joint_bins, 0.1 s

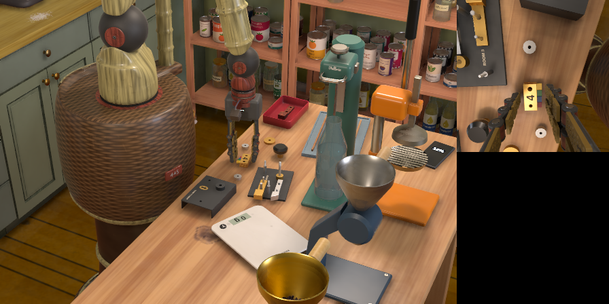R joints -29 -1 50 119 0 11 -92, 314 160 29, 1 0 -100, -86 -51 -1, 43. Torso joints 262. Camera 1482 -1096 1116, -59 61 -53, 72 70 -1

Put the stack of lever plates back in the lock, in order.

128 129 129 128 128 127 128 83 128
